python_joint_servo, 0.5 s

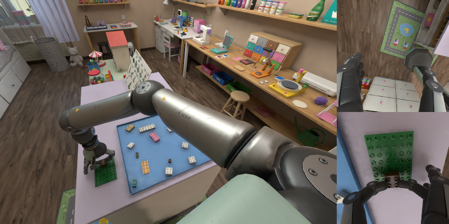R joints 88 -7 -113 59 -68 10 78, 567 63 30, 0 1 -100, 16 99 1, 17, tips 0 -19 129, 23 79 145, 0 16 131, -23 78 145. L joints -7 139 -13 100 -58 43 -159, 421 558 331, 0 0 -100, 0 -100 0, 126, tips 0 76 145, 23 -74 147, 0 -74 147, -23 -74 147. Torso joints 725. Base. Head -32 43. Camera 125 -40 676, 62 -38 -69, -52 -85 0
right.servo_j([1.538, -0.127, -1.980, 1.036, -1.190, 0.170, 1.361])
right.gripper.move(0.017)
right.move_thumb(0.000, -0.019, 0.129)
right.move_index(0.023, 0.079, 0.145)
right.move_middle(0.000, 0.016, 0.131)
right.move_ring(-0.023, 0.078, 0.145)
left.servo_j([-0.125, 2.420, -0.219, 1.744, -1.004, 0.758, -2.780])
left.gripper.move(0.126)
left.move_thumb(0.000, 0.076, 0.145)
left.move_index(0.023, -0.074, 0.147)
left.move_middle(0.000, -0.074, 0.147)
left.move_ring(-0.023, -0.074, 0.147)
torso.move(0.725)
base.move(0.000, 0.000, 0.000)
head.move(-0.550, 0.759)

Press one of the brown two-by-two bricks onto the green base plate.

right.servo_j([1.517, -0.138, -1.992, 1.010, -1.179, 0.168, 1.350])
right.gripper.move(0.002)
right.move_thumb(0.000, -0.012, 0.126)
right.move_index(0.023, 0.078, 0.145)
right.move_middle(0.000, 0.006, 0.125)
left.servo_j([-0.131, 2.421, -0.217, 1.739, -1.003, 0.761, -2.780])
